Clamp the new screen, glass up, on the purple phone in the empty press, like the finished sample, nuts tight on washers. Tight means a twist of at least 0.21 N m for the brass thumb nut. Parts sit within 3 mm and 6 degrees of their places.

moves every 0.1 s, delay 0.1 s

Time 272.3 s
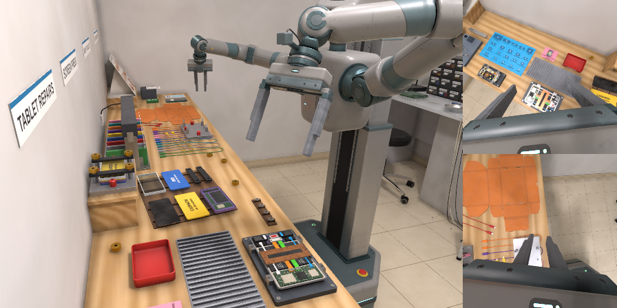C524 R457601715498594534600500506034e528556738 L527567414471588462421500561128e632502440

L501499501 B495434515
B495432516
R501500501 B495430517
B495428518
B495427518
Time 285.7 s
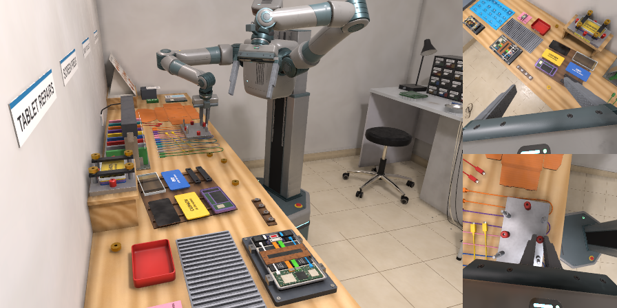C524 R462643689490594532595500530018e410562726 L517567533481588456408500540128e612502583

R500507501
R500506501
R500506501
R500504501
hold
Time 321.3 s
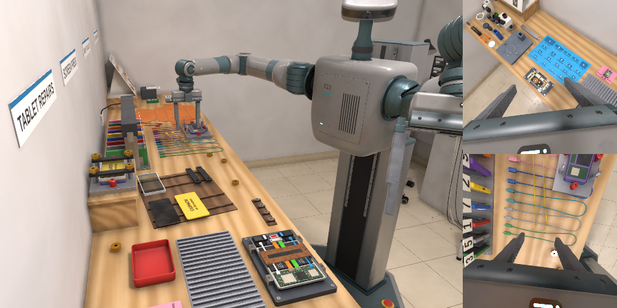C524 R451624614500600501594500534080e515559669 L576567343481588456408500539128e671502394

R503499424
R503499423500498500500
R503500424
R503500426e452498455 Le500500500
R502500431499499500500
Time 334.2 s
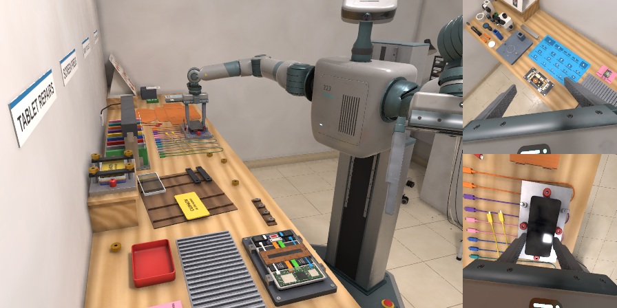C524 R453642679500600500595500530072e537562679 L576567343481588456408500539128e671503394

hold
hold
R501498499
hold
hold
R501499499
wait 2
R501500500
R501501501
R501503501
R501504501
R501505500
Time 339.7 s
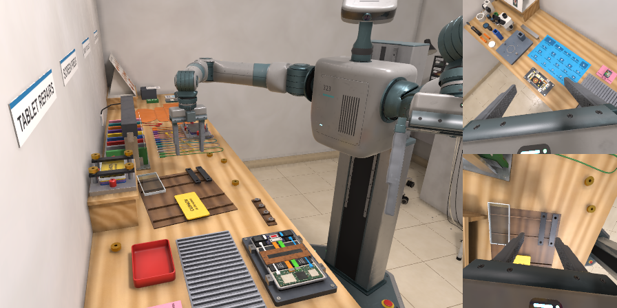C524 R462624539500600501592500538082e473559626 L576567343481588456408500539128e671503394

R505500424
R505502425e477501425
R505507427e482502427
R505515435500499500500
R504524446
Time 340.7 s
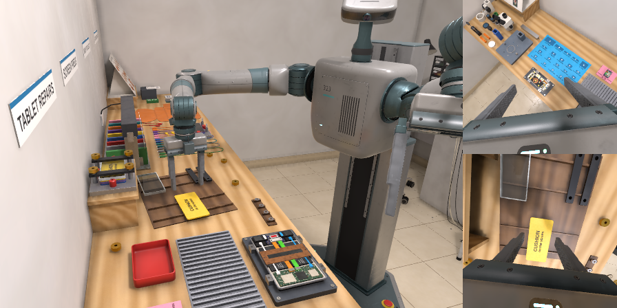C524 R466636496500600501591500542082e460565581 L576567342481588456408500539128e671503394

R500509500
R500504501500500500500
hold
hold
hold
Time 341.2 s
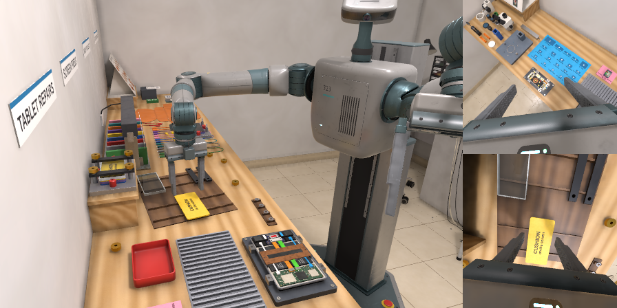C524 R466640496500600500591500542082e461568581 L576567342481588456408500539128e671503394

hold
hold
R500500502
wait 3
R501503502
R501508502
R501514502
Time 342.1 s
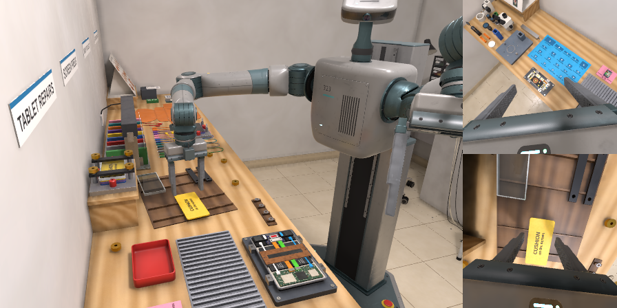C524 R465640496500600500591500542082e461568581 L576567342481588456408500539128e671503394

R501519501
R501519501
R501517501
R500513501
R500509501
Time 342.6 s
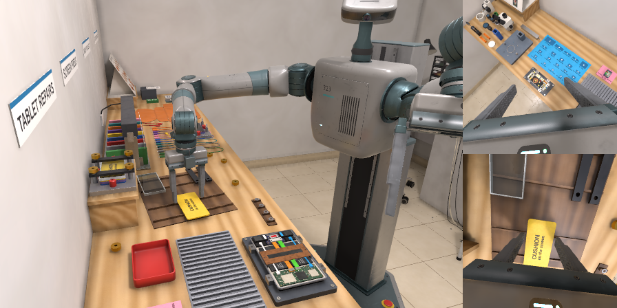C524 R466647497500600500591500542082e461572581 L576567342481588456408500539128e671503394

hold
hold
hold
R501500501500500500488
hold
hold
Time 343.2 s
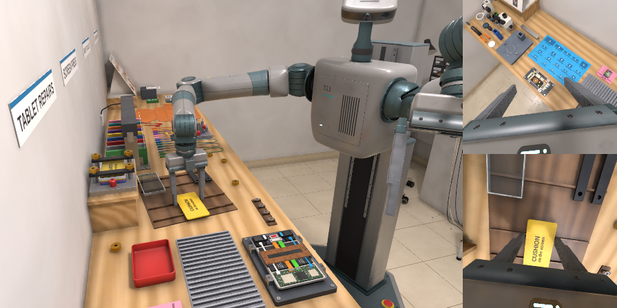C524 R466649497500600500591500542082e461573581 L576567342481588456408500539128e671503394

hold
hold
R500499501500500500494
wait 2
R500492501
R500484501
R500469503
R500457508e499477507
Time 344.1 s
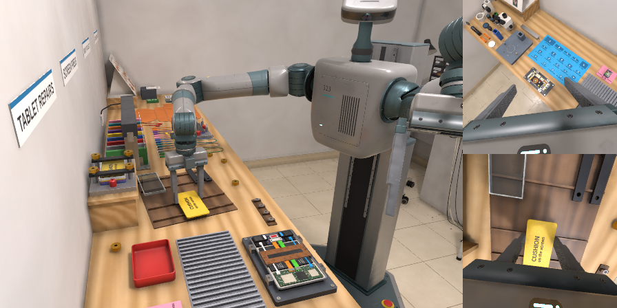C524 R466647497500600500591500542074e461572581 L576567342481588456408500539128e671503394

R499449521500501500500e500472521 Le497499499
R498447535e502472535
R497455550e505476549
R497464561500501499500
R496476569500502499500
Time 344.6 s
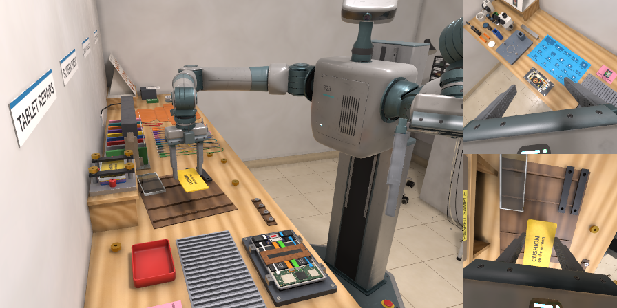C524 R465629508500600500591500541074e461562591 L576567342481588456408500540128e671503394

R496485572
R496492574
R496496575501501500500
R496498575501501500500
R495499575
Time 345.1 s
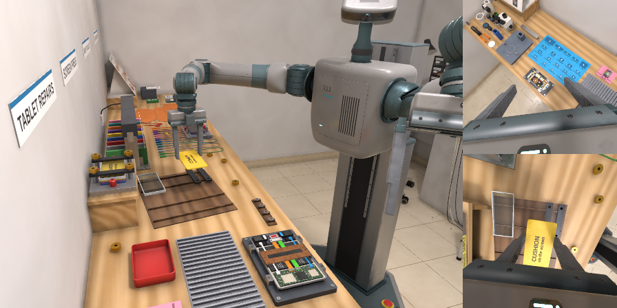C524 R462624533500600500592500539074e469560618 L576567343481588456408500540128e671503394

R495500575500502500500
R496500575
R496499575
R496499574501501500500
R496499574501501500500
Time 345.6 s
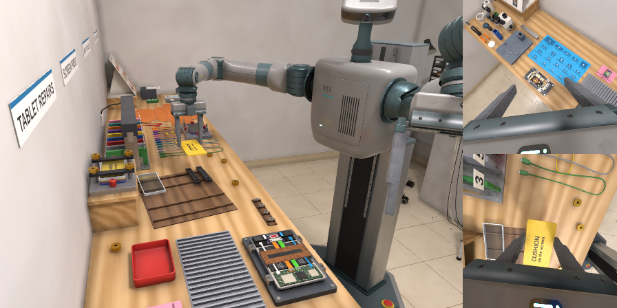C524 R460624565500600499593500537074e485561644 L576567343481588456408500540128e671503394

R496499574
R495499575500502500500
R495499575
R496499575
R496499575501501500500e546500528 Le498499499
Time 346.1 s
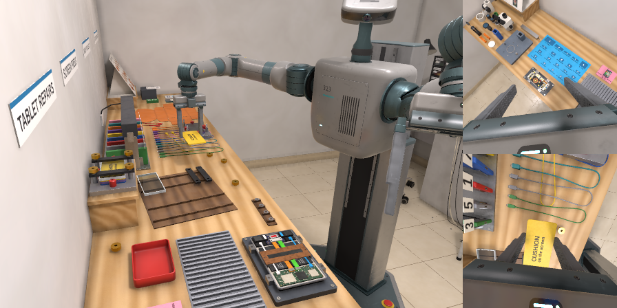C524 R457624594500600499593500536074e504560663 L576567343481588456408500540128e671503394

R496499574501501500500e542501524
R496499574501502500500e540503521
R496499574
R496499575
R496499575501501501500
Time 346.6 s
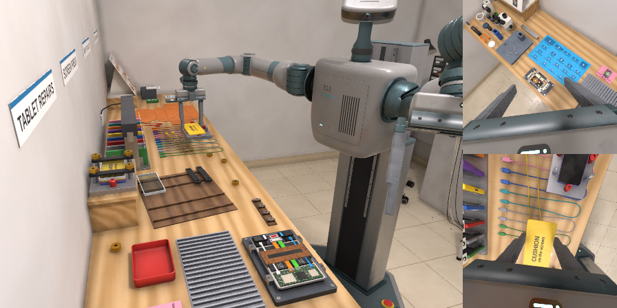C524 R455624624501600499594499534074e522560673 L576567343481588456408500540128e671503394

R496499575501502501500e528501512
R496499574e523501508
R496499574e518501506
R496499574501501500500e515500505
R496499575e509500503
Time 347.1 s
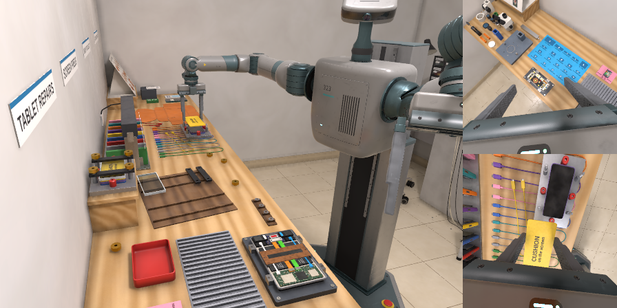C524 R452624653500600499595500533074e532560678 L576567343481588456408500539128e671503394

R496499575501502500500e505500502
R496501573
R496508569
R496516561501501501500
R497526547e493504499
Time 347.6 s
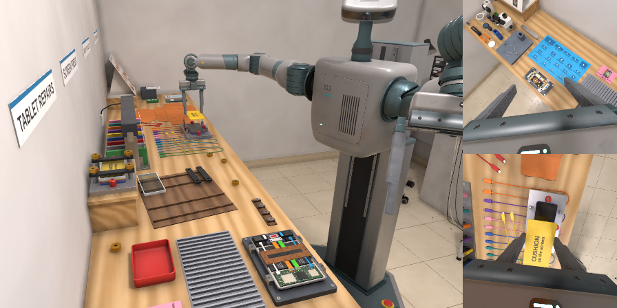C524 R450626681501600499595499531074e534560678 L576567343481588456408500539128e671503394

R499533531501501501500e493507498 Le499502500
R500535517
R500531508
R501524503
R501517500
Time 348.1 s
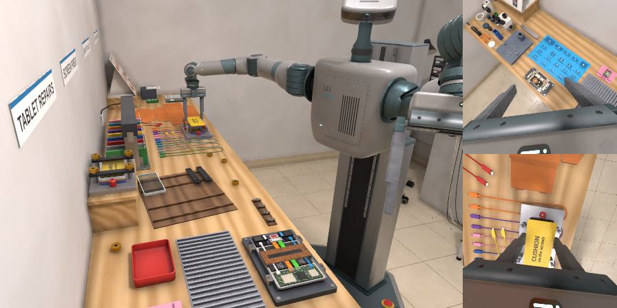C524 R449638692500600500595500530074e532561677 L576567343481588456408500540128e671503394

R501510499
R501505499
hold
R501500500
hold
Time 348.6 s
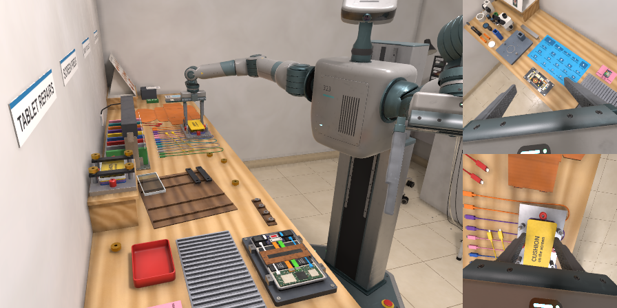C524 R449642692500600500595500530074e532562677 L576567343481588456408500539128e671503394

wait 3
R501498499
R502498498
hold
R502498499
hold
hold
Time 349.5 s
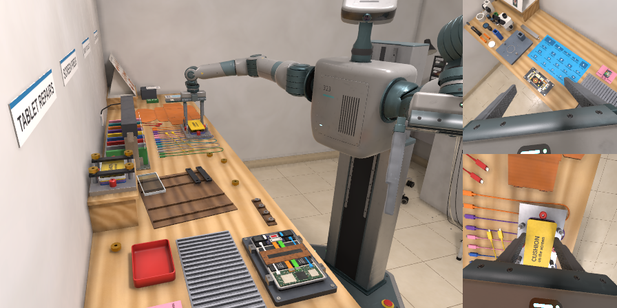C524 R449642692500600500595500530074e532562677 L576567343481588456408500539128e671503394

R501500500
R500502501
R500504501
R500505501
R500506500
R501506500
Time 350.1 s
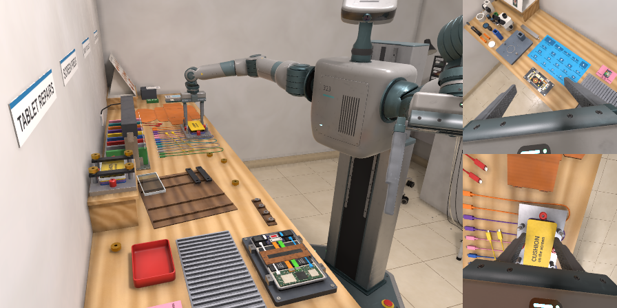C524 R449643692500600500595500530074e531562677 L576567343481588456408500539128e671503394

R501505499
hold
hold
hold
R501500501500500500510
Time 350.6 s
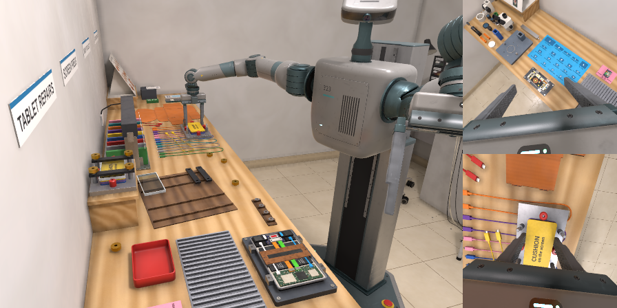C524 R449646692500600500595500530074e531562677 L576567343481588456408500539128e671503394

R501500501500500500509
hold
hold
R501495500
R501489500
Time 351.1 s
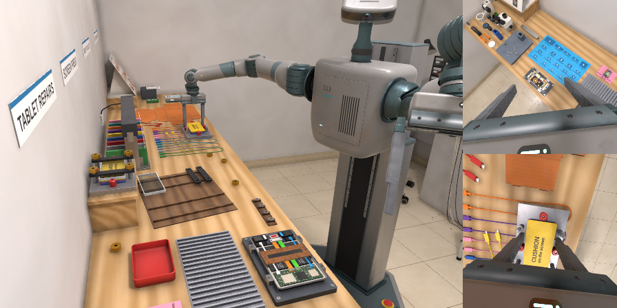C524 R449646692500600500595500530083e531562677 L576567343481588456408500539128e671503394

R501478499e503499501
R501464499e504497502
R500454491e505495502
R498450477500499500500e503494502
R496456459e501496500
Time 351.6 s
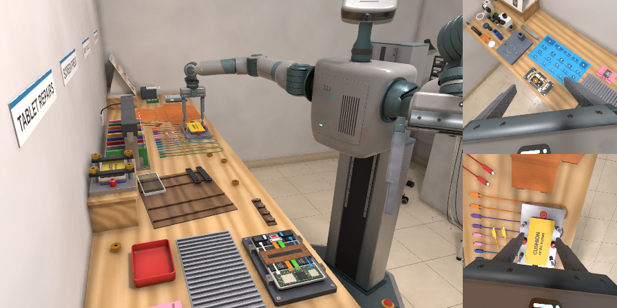C524 R449635691500600500595500530083e532561677 L576567343481588456408500539128e671503394

R495469444
R494482433500499500500
R493491428500498500500
R493496426
R493498425499498500500
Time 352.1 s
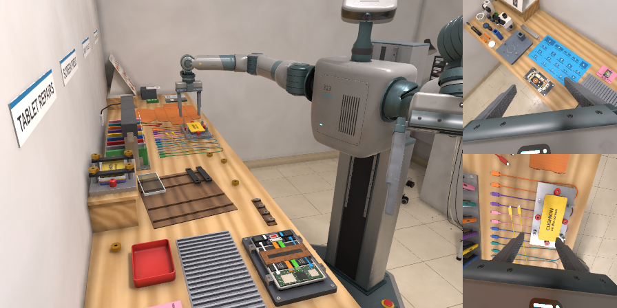C524 R446625668500600501595500532083e531560677 L576567343481588456408500539128e671503394

R493499425499498500500e476501491
R493499425e471503489
R493499426499498500500e468503486
R493499426e465502483
R493499426499498500500
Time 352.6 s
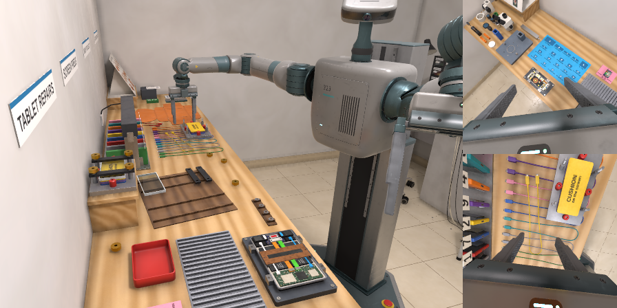C524 R443625638500600501594500534083e522560673 L576567343481588456408500539128e671503394

R493499426
R493499426499498500500
R493499425
R493499425500498500500
R492499426
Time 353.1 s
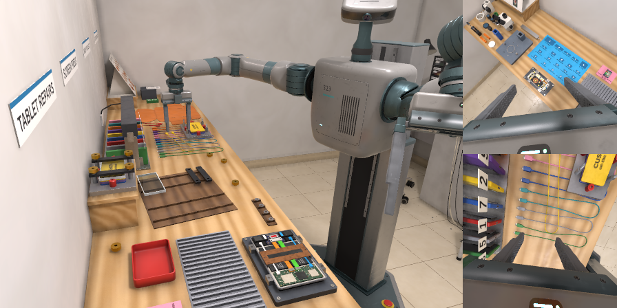C524 R440625612500600500593500536083e507560665 L576567343481588456408500539128e671503394

R492499426500498500500
R492499426499498500500
R493498425e455499456
R492498425499498500500e456499452
R490498426e456499448
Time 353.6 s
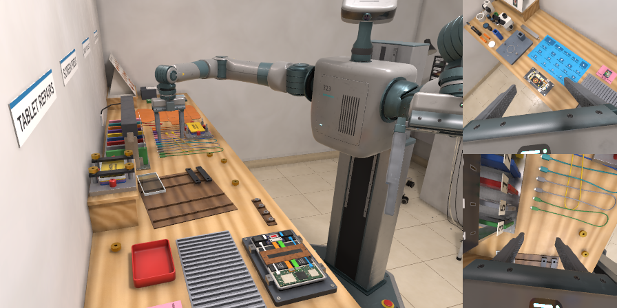C524 R437625579501600500592499538083e489560649 L576567343481588456408500539128e671503394

R485499428e458500444
R477500433500498500500e460500442
R466502441e464500441
R461508453499498501500e471502446
R464519466
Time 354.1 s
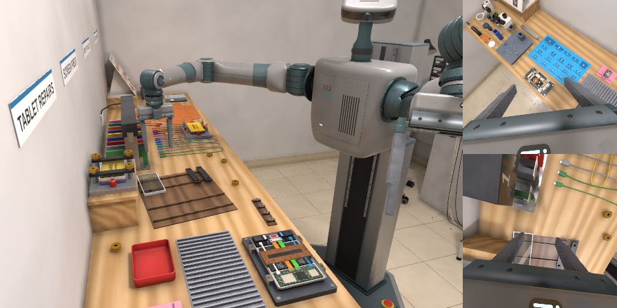C524 R428625553501600500592499540083e473560627 L576567343481588456408500539128e671503394

R473529479
R484533489500499501500
R492531496
R496524499
R499517500
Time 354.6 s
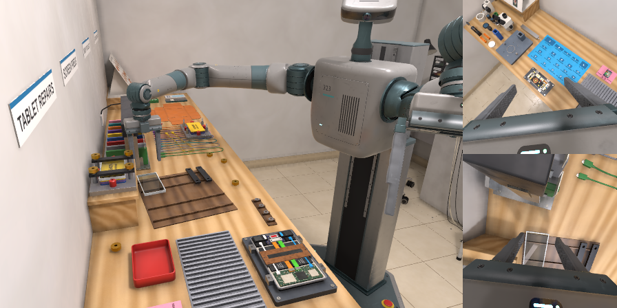C524 R420636545501600500591499541083e468563615 L576567343481588456408500539128e671503394

R500509500
R501504500
hold
R501500501
hold
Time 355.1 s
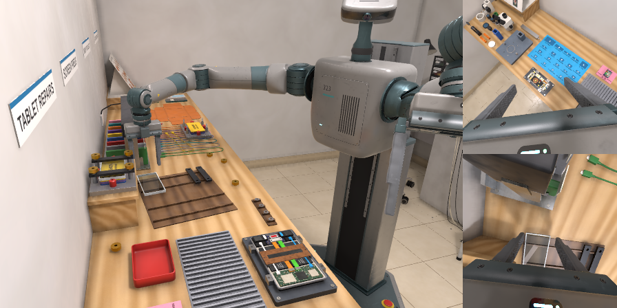C524 R419640545500600500591500541083e468565615 L576567343481588456408500539128e671503394

hold
hold
hold
R501500501
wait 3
R500503500
R499507499
R498513498
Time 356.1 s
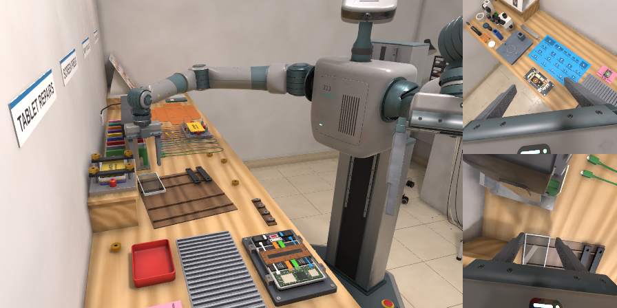C524 R419641545500600500591500541083e468565615 L576567343481588456408500539128e671503394

R498518497
R498519498
R500517499
R501513500
R501508500
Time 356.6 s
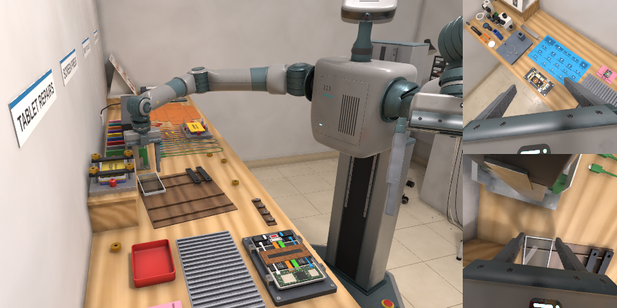C524 R419647544500600500591499541083e467568613 L576567343481588456408500539128e671503394

hold
hold
hold
R501500501500500500480
hold
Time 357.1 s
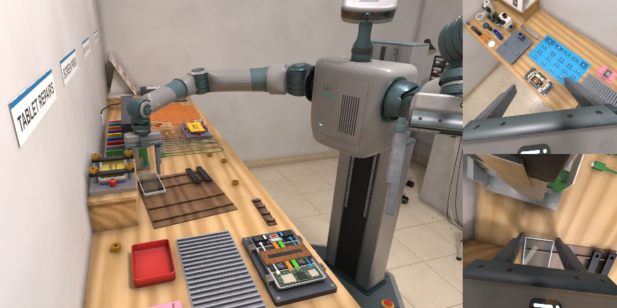C524 R419649544500600500591500541083e467569613 L576567343481588456408500539128e671503394

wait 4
R501492500
R501483500
R501467500
R503452502
R510440507499501500500
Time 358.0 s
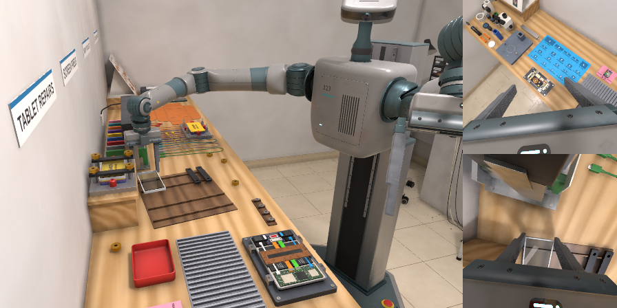C524 R419646544500600501591499541075e467568613 L576567343481588456408500539128e671503394

R519437514e507475520
R532450526
R541468539500502500500
R540485553
R533493564500502499500
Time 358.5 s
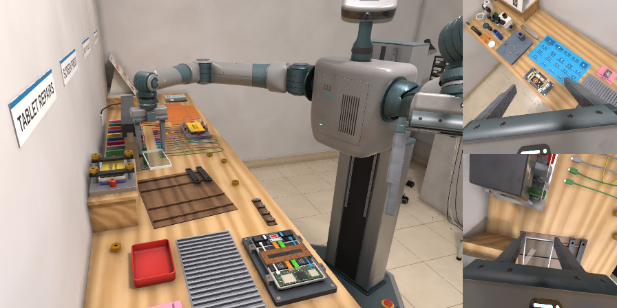C524 R426625551499600500591501540075e471560624 L576567343481588456408500539128e671503394

R523497572
R516499576500502499500
R511500577
R509499577
R508499577500502500500
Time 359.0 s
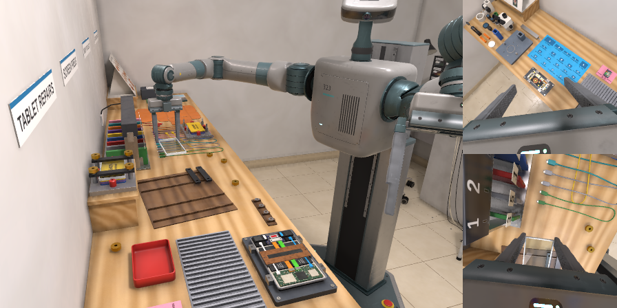C524 R435624575500600500592500539075e486560646 L576567343481588456408500539128e671503394

R508499577
R508499578500502500500
R509499578e542501533
R509499578500502500500e541502529
R509499577e539502526
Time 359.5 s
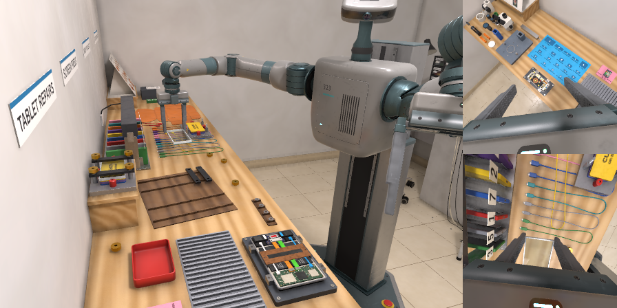C524 R438624608500600500593500536075e504559662 L576567343481588456408500540128e671503394

R508498577500502500500e536501522
R508498577e533500519
R508499577501502500500e531501517
R508499577e527501513
R508499577e524501511
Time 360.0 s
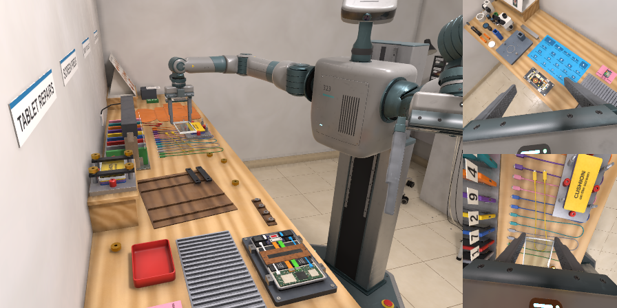C524 R440624639500600499594500535075e519560672 L576567343481588456408500540128e671503394

R509498577500502500500e521501509
R509498577e517500507
R509498577e513500506
R508499577501502500500e508500503
R508500576e503500501
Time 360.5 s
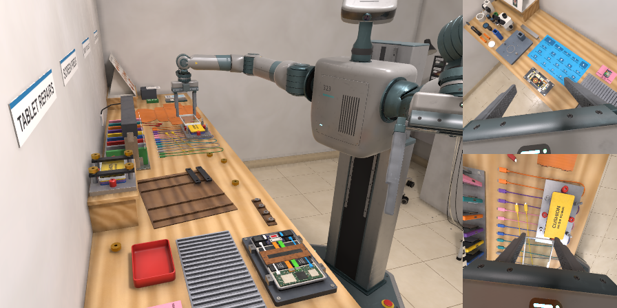C524 R442624669500600499595500533075e527560675 L576567343481588456408500540128e671503394

R508505573
R508511568501501500500
R506522555
R505530539501501501500
R503534523501501501500
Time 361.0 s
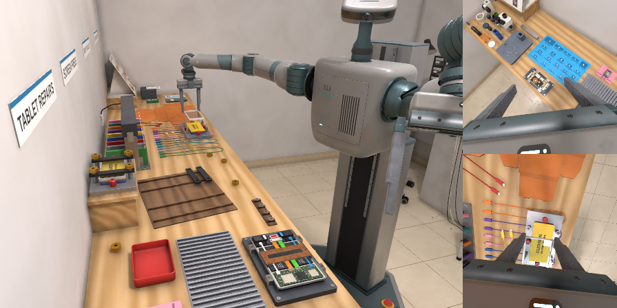C524 R444626695501600499595500531075e526560675 L576567343481588456408500540128e671503394

R502532511
R501525504
R501518501e497506498
R501510500
R501505499
